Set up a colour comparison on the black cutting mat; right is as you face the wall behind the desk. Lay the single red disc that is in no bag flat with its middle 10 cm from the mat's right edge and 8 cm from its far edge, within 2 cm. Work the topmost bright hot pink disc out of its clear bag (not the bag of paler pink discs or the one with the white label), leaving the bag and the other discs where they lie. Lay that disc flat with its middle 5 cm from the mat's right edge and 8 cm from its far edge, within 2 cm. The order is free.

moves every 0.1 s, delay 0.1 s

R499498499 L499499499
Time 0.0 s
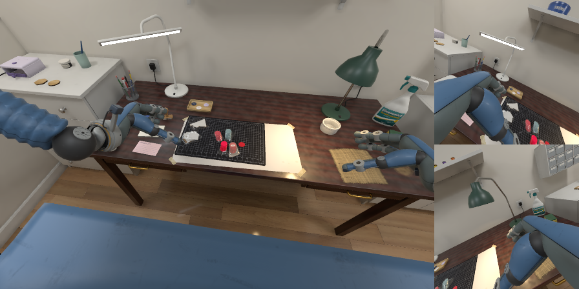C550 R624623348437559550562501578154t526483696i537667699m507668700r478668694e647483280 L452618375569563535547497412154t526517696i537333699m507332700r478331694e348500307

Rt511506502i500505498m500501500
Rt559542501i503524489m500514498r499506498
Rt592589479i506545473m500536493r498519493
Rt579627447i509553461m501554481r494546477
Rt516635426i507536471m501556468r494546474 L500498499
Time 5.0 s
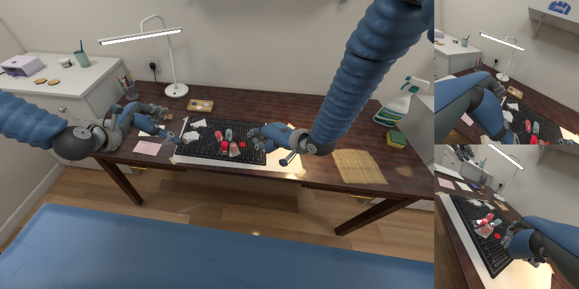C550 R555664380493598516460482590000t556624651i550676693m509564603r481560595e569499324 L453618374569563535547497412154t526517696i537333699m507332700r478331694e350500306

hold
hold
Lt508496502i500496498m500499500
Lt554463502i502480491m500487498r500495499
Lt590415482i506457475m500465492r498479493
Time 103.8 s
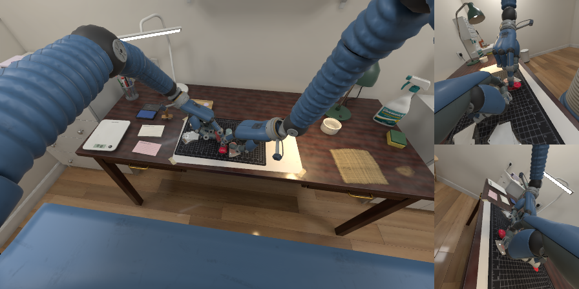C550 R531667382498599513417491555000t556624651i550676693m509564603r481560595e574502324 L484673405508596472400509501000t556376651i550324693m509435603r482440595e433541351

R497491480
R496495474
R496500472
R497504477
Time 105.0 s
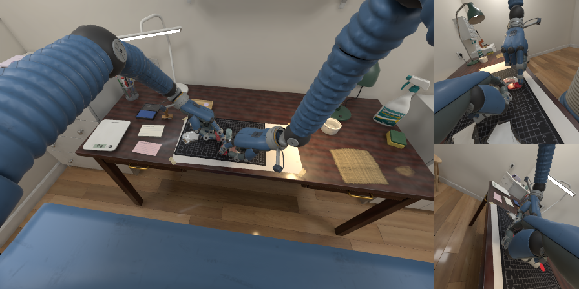C550 R530669372497599513417490555000t556624651i550675693m509564603r481560595e569501324 L484674404508596472400509501000t556376651i550324693m509435603r482440595e433541351

hold
hold
hold
Ri499501500
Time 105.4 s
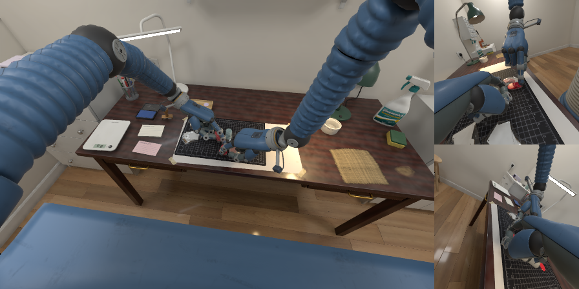C550 R530670372498599513417491555000t556624651i550675693m509564603r481560595e569501324 L484674404508596472400509501000t556376651i550325693m509435603r482440595e433541351

hold
hold
Ri500499500 L501492499
L501485499
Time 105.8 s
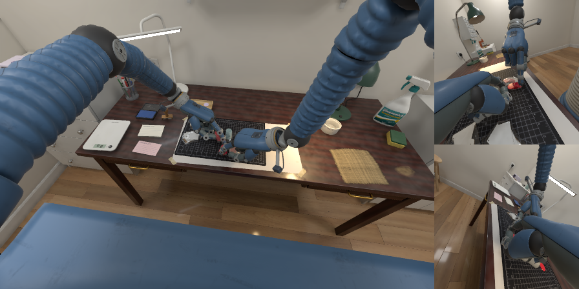C550 R530670372498599513417491555000t556624651i550676693m509564603r481560595e569501324 L484673404508596472400509501000t556376651i550325693m509435603r482440595e433541351

L500478493
L499476485
L497480473e492472499
L495487465e489473498
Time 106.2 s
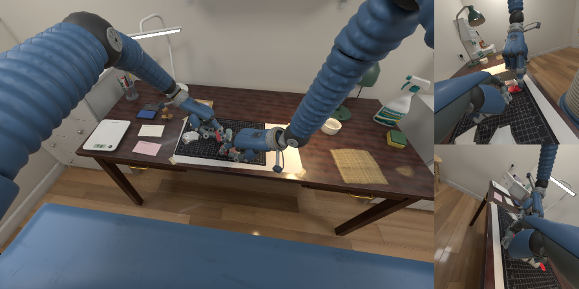C550 R530670371498599513417491555000t556624651i550675693m509564603r481560595e569501324 L484668402508596473400509501000t556376651i550325693m509435603r482440595e432532351

L495495468
L497501476
L498504487
L500504494
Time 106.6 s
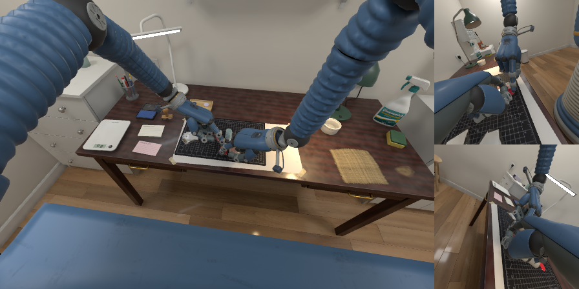C550 R530670372498599513417491555000t556624651i550675693m509564603r481560595e569501324 L483667394508596473400509500000t556376651i550325693m509435603r482440595e429526350

L500503497
L500502498
L500501498
hold
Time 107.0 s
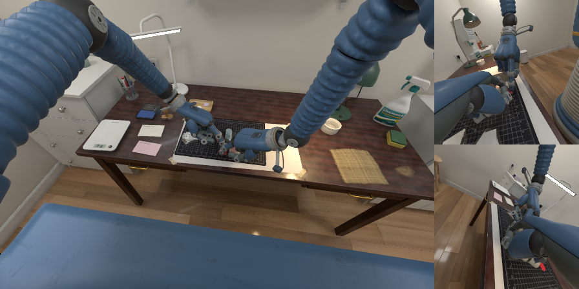C550 R530670372498599513417491555000t556624651i550675693m509564603r481560595e569501324 L482669393508596472400509501000t556376651i550325693m509435603r482440595e429527350

hold
hold
hold
hold
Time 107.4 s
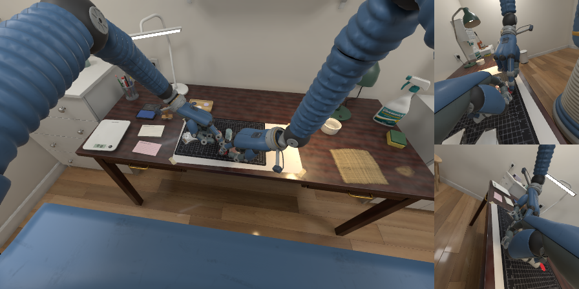C550 R530670372498599513417491555000t556624651i550675693m509564603r481560595e569501324 L482669393508596472400509501000t556376651i550325693m509435603r482440595e429527350

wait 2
R500499498 L501499498
R500500497 L501500498
R500501496 L502500499
R500502496 L502500500
R500502495 L502499502
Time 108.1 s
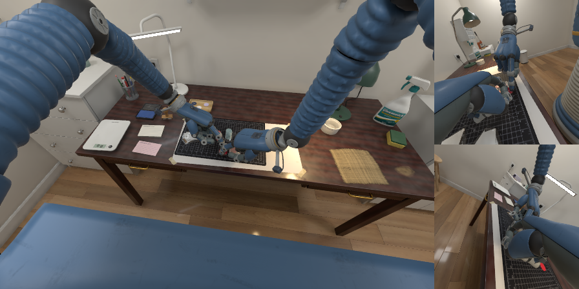C550 R530670371498599513417491555000t556624651i550675693m509564603r481560595e569502324 L483670393508596472400509501000t556376651i550325693m509435603r482440595e429528351

R500502495 L501499502i500499500
R500502495 L501499502
R500501495 L501499502
R500501496
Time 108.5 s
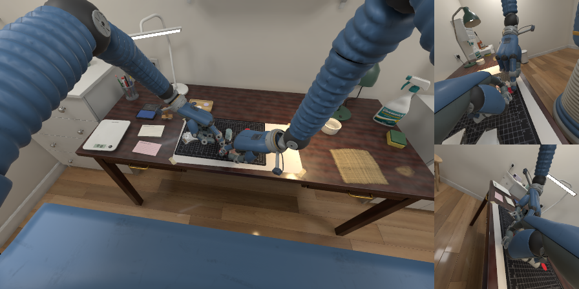C550 R530671370497599513417490555000t556624651i550676693m509564603r481560595e569503324 L483670394508596472400509501000t556376651i550324693m509435603r482440595e430529351

hold
Ri501500501
hold
hold
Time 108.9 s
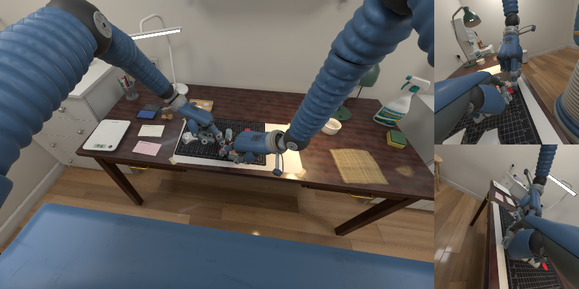C550 R530672370498599513417491555000t556624651i551676694m509564603r481560595e568503324 L483670395508596472400509501000t556376651i550324693m509435603r482440595e430529351

hold
Ri500501499
hold
Ri499500500
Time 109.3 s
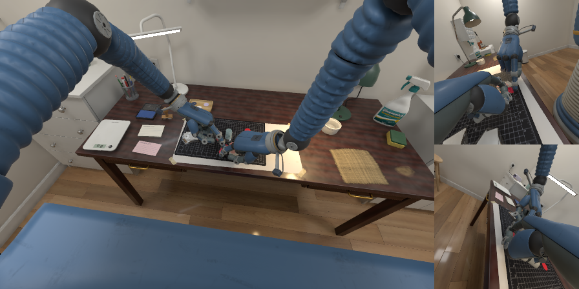C550 R530672370498599513417491555000t556624651i551676693m509564603r481560595e568503324 L483670395508596472400509501000t556376651i550324693m509435603r482440595e430529351

hold
hold
Ri500499500
hold
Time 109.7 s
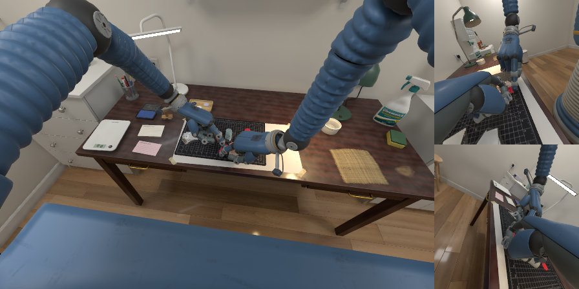C550 R530672370498599513417491555000t556624651i550676694m509564603r481560595e568503324 L483670395508596472400509501000t556376651i550324693m509435603r482440595e430529351

hold
hold
hold
hold
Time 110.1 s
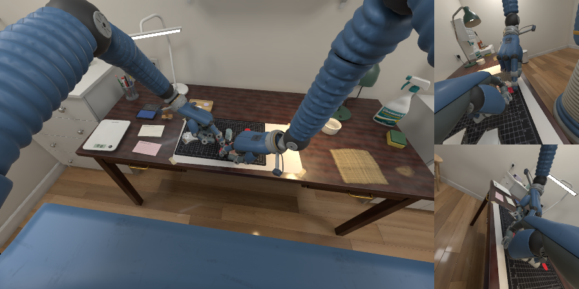C550 R530672370498599513417491555000t556624651i550675693m509564603r481560595e568503324 L483670395508596472400509501000t556376651i550324693m509435603r482440595e430529351

hold
hold
hold
hold
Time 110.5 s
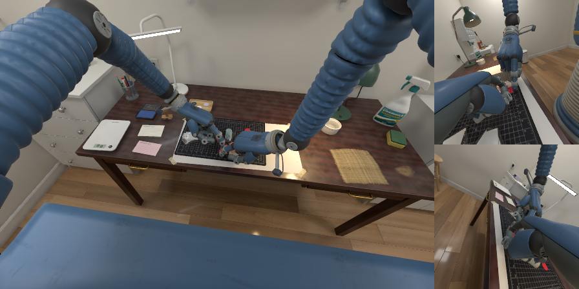C550 R530672370498599513417491555000t556624651i550675693m509564603r481560595e568503324 L483670395508596472400509501000t556376651i550324693m509435603r482440595e430529351

hold
hold
hold
hold
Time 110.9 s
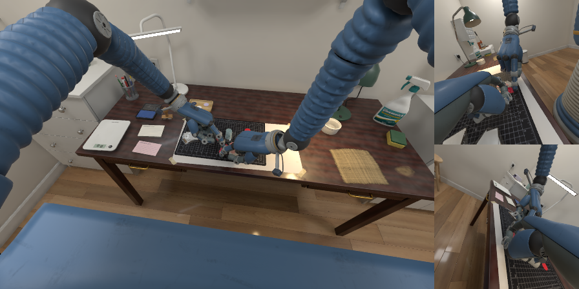C550 R530672370498599513417491555000t556624651i550675693m509564603r481560595e568503324 L483670395508596472400509501000t556376651i550324693m509435603r482440595e430529351

R502496499
R503494500
R503494501
R503497502 L500499499
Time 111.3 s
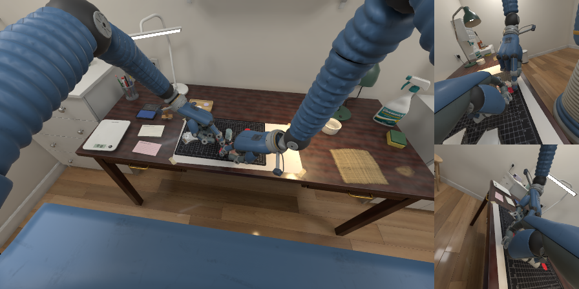C550 R530671370498599513417491555000t556624651i550675693m509564603r481560595e569502324 L483670395508596472400509501000t556376651i550324693m509435603r482440595e430529351

R502500501
R502502500
R501503499
R501503499
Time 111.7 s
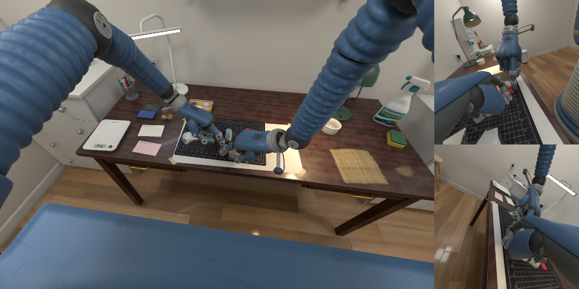C550 R531671371497599513417490555000t556624651i550676693m509564603r481560595e570503324 L483670395508596472400509501000t556376651i550324693m509435603r482440595e430529351

R500502498
R501501497
R501500495
R501500494 Li500501500
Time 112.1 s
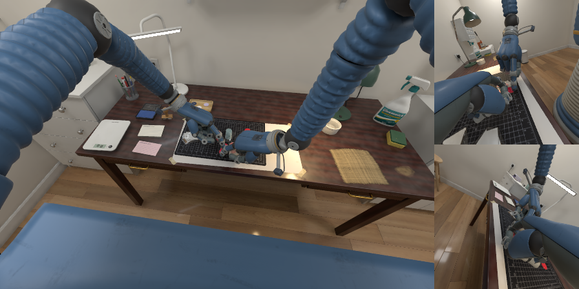C550 R531672370497599513417490555000t556624651i550676693m509564603r481560595e570503325 L483670395508596472400509501000t556376651i550324693m509435603r482440595e430529351

R500499494
R500499494
hold
hold
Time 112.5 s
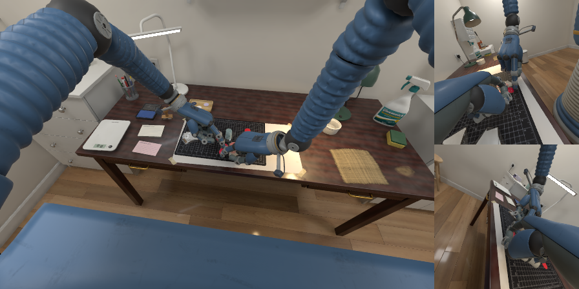C550 R531672369498599513417490555000t556624651i550676693m509564603r481560595e569503325 L483670395508596472400509501000t556376651i550325693m509435603r482440595e430529351

hold
hold
hold
hold
hold
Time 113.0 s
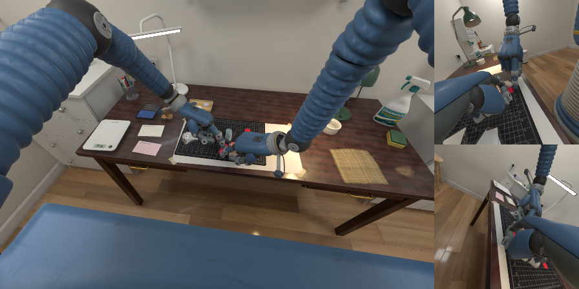C550 R531672369498599513417491555000t556624651i550676693m509564603r481560595e569503325 L483670395508596472400509501000t556376651i550325693m509435603r482440595e430529351

R500495499
R500493501
R500492504
R500495506
R500498506 L500499499
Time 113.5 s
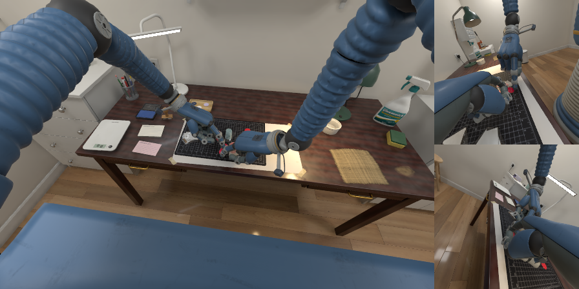C550 R531671370498599513417491555000t556624651i550676693m509564603r481560595e569502324 L483670395508596472400509501000t556376651i550325693m509435603r482440595e430529351

R500501503
R500502501 L501499499
L501499499
R500501499 L501499500
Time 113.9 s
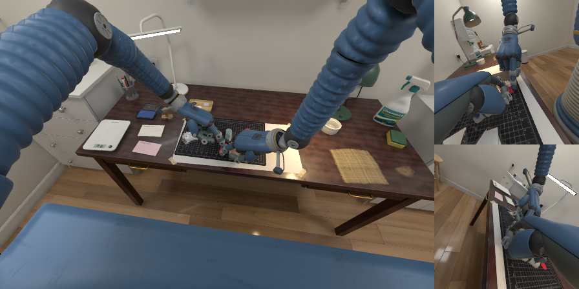C550 R530671371498599513417491555000t556624651i550676693m509564603r481560595e570503324 L483670395508596472400509501000t556376651i550324693m509435603r482440595e430530351

L501499501
L502499502
L502499503
L502499503
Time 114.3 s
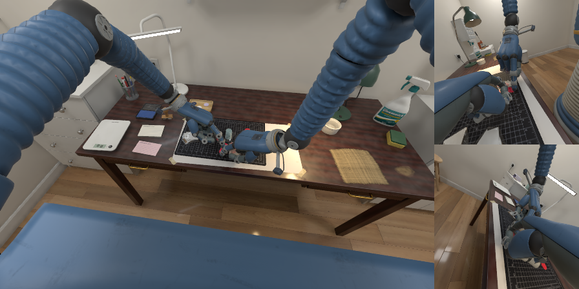C550 R530672371497599513417490555000t556624651i550676693m509564603r481560595e570503325 L483670396509596472400509501000t556376651i551324693m509435603r482440595e430531351

L501499503i499500501
L501499503
L501499503
Li499500500
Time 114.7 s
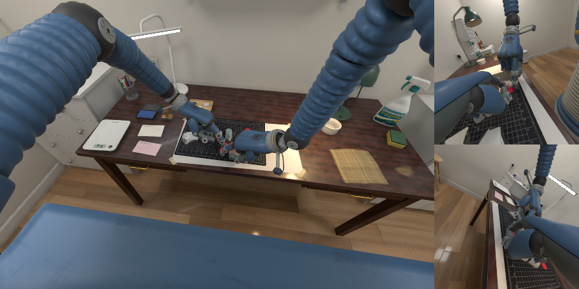C550 R530672371498599513417491555000t556624651i550676693m509564603r481560595e570503325 L483670397509596472400509501000t556376651i550324694m509435603r482440595e431532351

hold
hold
L501498499
hold
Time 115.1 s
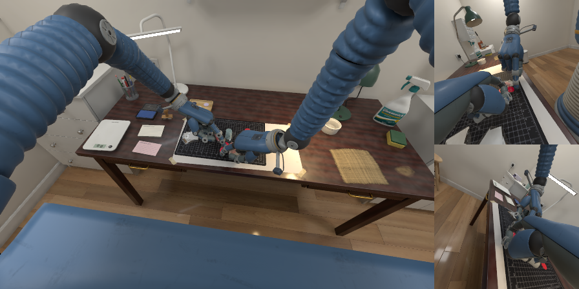C550 R530672371498599513417491555000t556624651i550676693m509564603r481560595e570503325 L483671398509596472400509501000t556376651i550323693m509435603r482440595e431532351

hold
hold
Li500501500
hold
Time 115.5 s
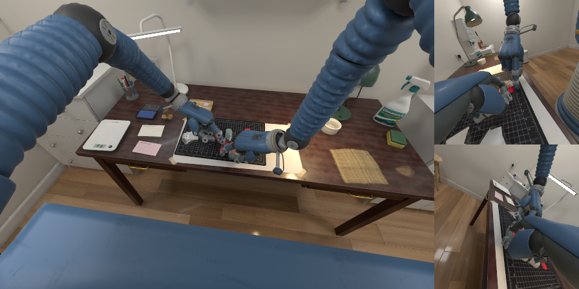C550 R530672371498599513417491555000t556624651i550676693m509564603r481560595e570503325 L483670398509596472400509501000t556376651i550324693m509435603r482440595e431532351

Li500501500
Li500501500
hold
Li500501500
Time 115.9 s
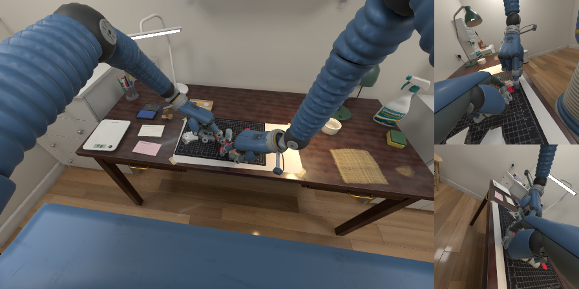C550 R530672371498599513417491555000t556624651i550676693m509564603r481560595e569503325 L483670398508596472400509501000t556376651i550324693m509435603r482440595e431532351

hold
hold
hold
hold
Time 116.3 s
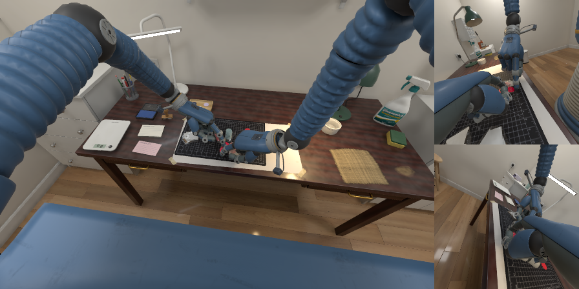C550 R530672371498599513417491555000t556624651i550676693m509564603r481560595e569503325 L483670398508596472400509501000t556376651i550325693m509435603r482440595e431532351

hold
hold
hold
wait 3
Li500500501
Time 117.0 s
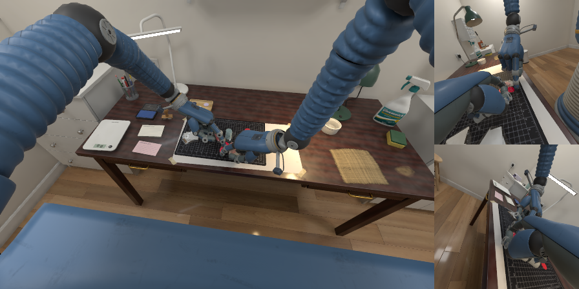C550 R530672371498599513417491555000t556624651i550676693m509564603r481560595e569503325 L483670398508596472400509501000t556376651i550325693m509435603r482440595e431532351

hold
R501497499
R501494500
R502491503 Li500499500
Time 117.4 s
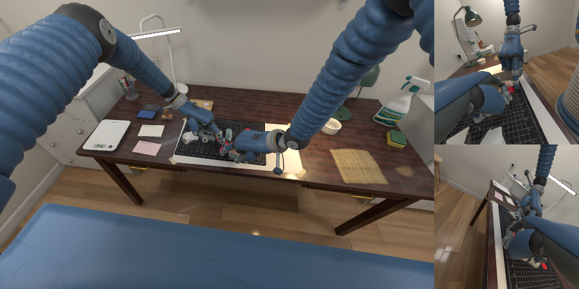C550 R531671371498599513417491555000t556624651i550676693m509564603r481560595e570503324 L483670398509596472400509501000t556376651i550324694m509435603r482440595e431532351

R503491507 Li500499499
R504494509 Li500498499
R504498508
R502502504 Li499501500
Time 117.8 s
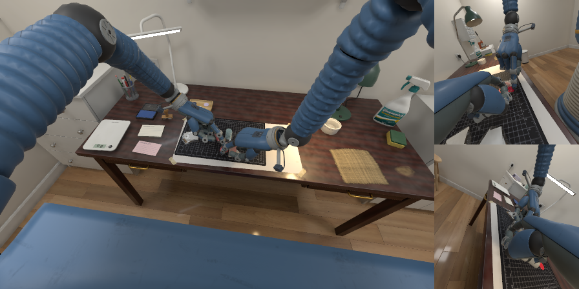C550 R531670374498599513417491555000t556624651i550676693m509564603r481560595e571502324 L483671398508596472400509501000t556376651i550322693m509435603r482440595e431532351

R501503500
R500502498
R500502497 Li500501500
hold
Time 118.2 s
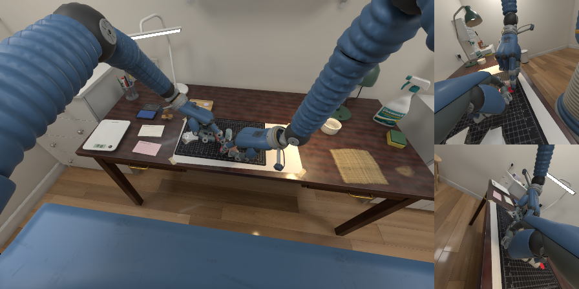C550 R531671374498599513417491555000t556624651i550676693m509564603r481560595e572503324 L483670398508596472400509501000t556376651i550324693m509435603r482440595e431532351

R500502497
R500501497
R501501497
Li500501501
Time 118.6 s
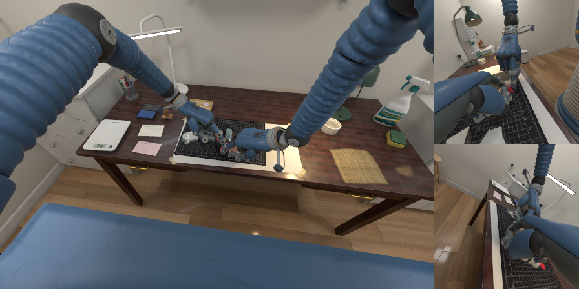C550 R531671373497599513417490555000t556624651i550676693m509564603r481560595e571504325 L483671398508596472400509501000t556376651i550324693m509435603r482440595e431532351

hold
hold
hold
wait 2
Ri500498501
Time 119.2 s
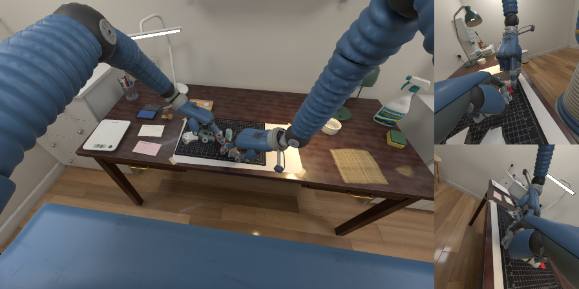C550 R532672373497599514417490555000t556624651i550676693m509564603r481560595e572504325 L483670398509596472400509501000t556376651i550325694m509435603r482440595e431532351

hold
Li501500500
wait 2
Li500500499
hold
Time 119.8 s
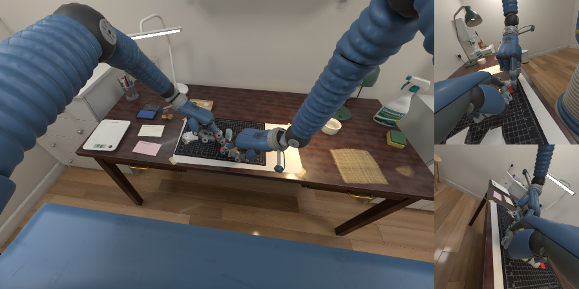C550 R531672373497599514417490555000t556624651i550676693m509564603r481560595e572504325 L483671398508596472400509501000t556376651i551325693m509435603r482440595e431532351

Ri499498500 L501498499i499500500
R500500498 L501498501
Ri499498501 L501498502
Ri500498501 L501498503
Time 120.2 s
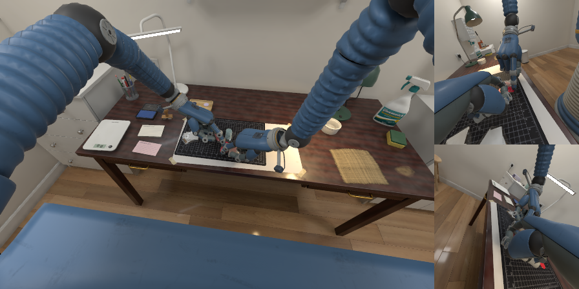C550 R531672373497599514417490555000t556624651i550676693m509564603r481560595e572504325 L484670398508596472400509501000t556376651i550324693m509435603r482440595e431532351

L501499503
L502499503
L502498503
L502498503
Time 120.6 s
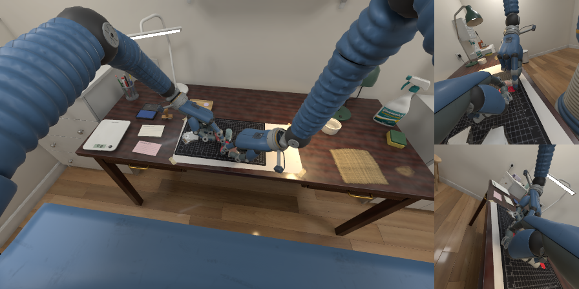C550 R531672373497599514417490555000t556624651i550675693m509564603r481560595e572504325 L484670400508596472400509501000t556376651i550324693m509435603r482440595e432534351

hold
hold
hold
hold
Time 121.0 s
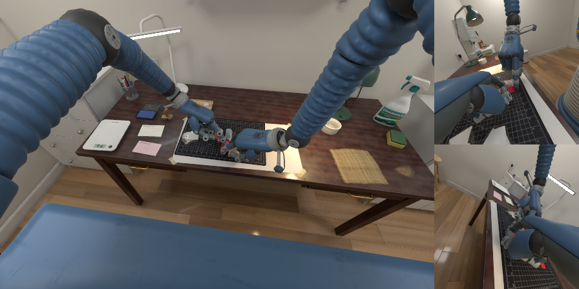C550 R531672373497599514417490555000t556624651i550675693m509564603r481560595e572504325 L484671400508596472400509501000t556376651i550324693m509435603r482440595e432534351

Ri500499500
hold
hold
hold
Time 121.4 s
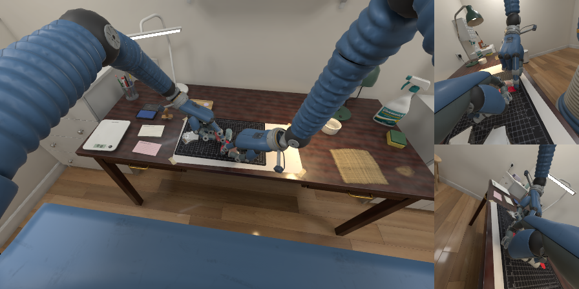C550 R531672373497599514417490555000t556624651i550675693m509564603r481560595e572504325 L484671400508596472400509501000t556376651i550324693m509435603r482440595e432534351

Ri501499501
hold
hold
hold
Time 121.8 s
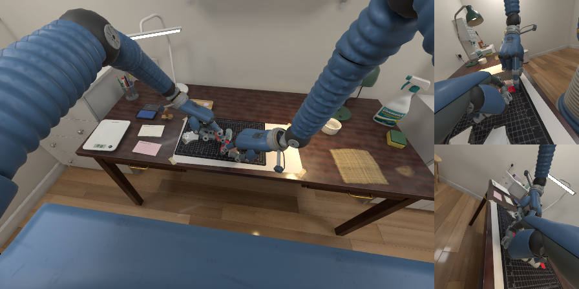C550 R531672373497599514417490555000t556624651i551675694m509564603r481560595e572504325 L484671400508596472400509501000t556376651i550324693m509435603r482440595e432534351

R500500499
hold
Ri499500500
hold
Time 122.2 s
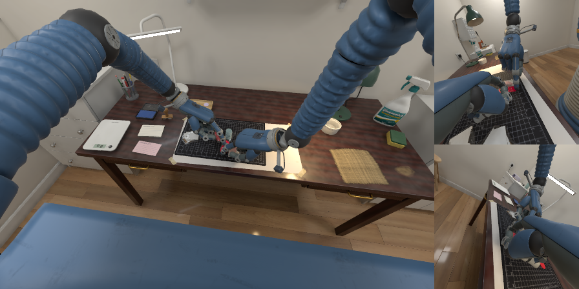C550 R531672373497599514417490555000t556624651i551675694m509564603r481560595e572504325 L484670400508596472400509501000t556376651i550324693m509435603r482440595e432534351

hold
hold
hold
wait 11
Ri501500500
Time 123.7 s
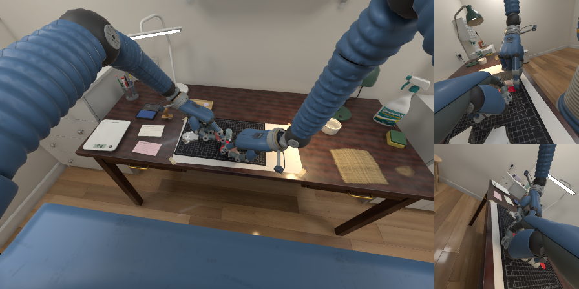C550 R531672373497599514417490555000t556624651i550676693m509564603r481560595e572504325 L484671400508596472400509501000t556376651i550324693m509435603r482440595e432534351

hold
Li500499500
hold
hold
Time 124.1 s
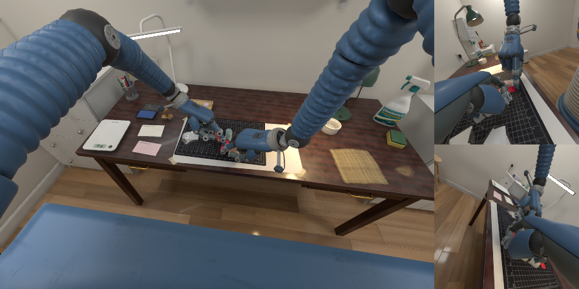C550 R531672373497599514417490555000t556624651i551676693m509564603r481560595e572504325 L484671400508596472400509501000t556376651i550323693m509435603r482440595e432534351

Li500501500
Ri499500500
hold
hold
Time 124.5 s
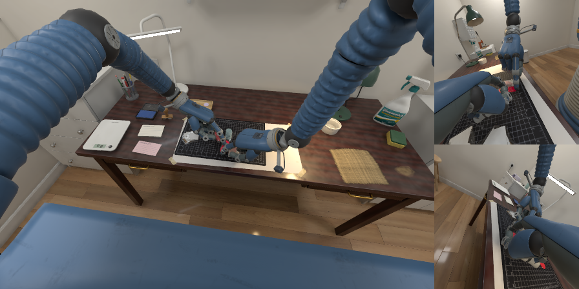C550 R531672373497599514417490555000t556624651i550676693m509564603r481560595e572504325 L484671400508596472400509501000t556376651i550324693m509435603r482440595e432534351

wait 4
Ri500499500
hold
hold
hold
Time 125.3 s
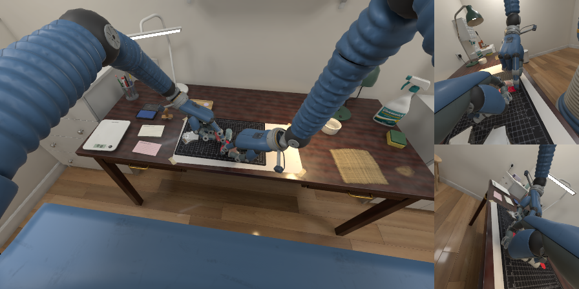C550 R531672373497599514417490555000t556624651i550676693m509564603r481560595e572504325 L484671400508596472400509501000t556376651i550324693m509435603r482440595e432534351

hold
L500498499
hold
hold
hold
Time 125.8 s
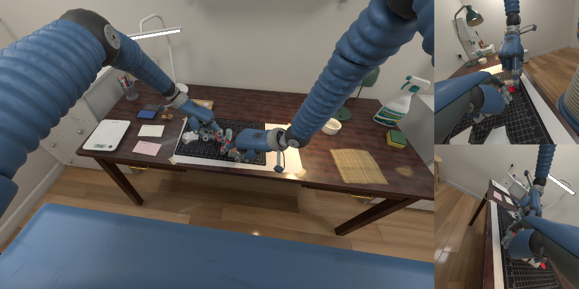C550 R531672373497599514417490555000t556624651i550676693m509564603r481560595e572504325 L484670401508596472400509501000t556376651i550324693m509435603r482440595e432534351

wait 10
Ri500499501
hold
hold
hold
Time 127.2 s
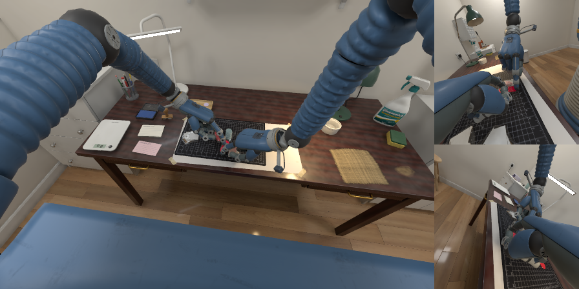C550 R531672373497599514417490555000t556624651i550676694m509564603r481560595e572504325 L484670401508596472400509501000t556376651i550324693m509435603r482440595e432534351

hold
Ri499499500
hold
hold
hold
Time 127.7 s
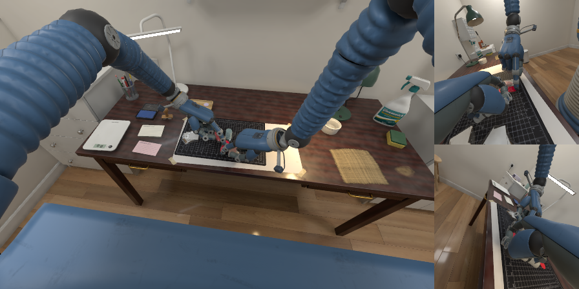C550 R531672373497599514417490555000t556624651i550676693m509564603r481560595e572504325 L484670401508596472400509501000t556376651i550324693m509435603r482440595e432534351

hold
hold
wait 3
Ri500499501
hold
